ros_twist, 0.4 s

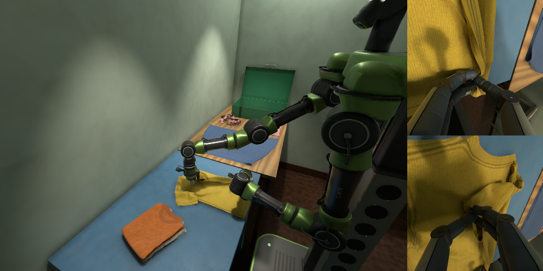R 625 69 30, -1 -50 -87, 23 -84 48, 0, tips 0 -5 144, 12 2 146, -12 3 146. L 361 -13 30, 0 -53 -85, -1 -85 53, 0, tips 0 6 145, 12 -6 146, -12 -4 146. Base. Camera 246 808 742, 37 -81 -46, -90 -43 2

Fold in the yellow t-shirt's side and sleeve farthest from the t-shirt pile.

right_twist: {linear: {x: 0.020, y: 0.000, z: 0.002}, angular: {x: 0.23, y: -0.03, z: -0.06}}
right_gripper: {position: 0.000}
right_thumb: {thumb_x: 0.000, thumb_y: 0.000, thumb_z: 0.000}
right_index: {index_x: 0.000, index_y: 0.000, index_z: 0.000}
right_middle: {middle_x: 0.000, middle_y: 0.000, middle_z: 0.000}
left_twist: {linear: {x: 0.007, y: -0.003, z: 0.000}, angular: {x: 0.00, y: 0.00, z: 0.00}}
left_gripper: {position: 0.000}
left_thumb: {thumb_x: 0.000, thumb_y: 0.000, thumb_z: 0.000}
left_index: {index_x: 0.000, index_y: 0.000, index_z: 0.000}
left_middle: {middle_x: 0.000, middle_y: 0.000, middle_z: 0.000}
cmd_vel: {linear: {x: 0.000, y: 0.000}, angular: {z: 0.000}}
